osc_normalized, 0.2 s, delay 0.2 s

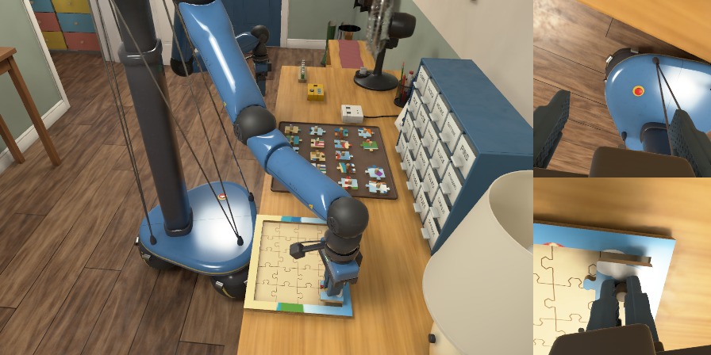R 336 -742 51, -1 0 -100, 10 -99 0, 11. L 290 250 53, 0 0 -100, 0 -100 0, 94. Base. Camera 131 -1174 750, 10 76 -64, 99 -13 0

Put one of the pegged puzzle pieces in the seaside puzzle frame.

[-0.001, -0.001, -0.046, 0.000, 0.000, 0.000, 1.00, 0.000, 0.000, 0.000, 0.000, 0.000, 0.000, -1.00, 0.000, 0.000, 0.000]
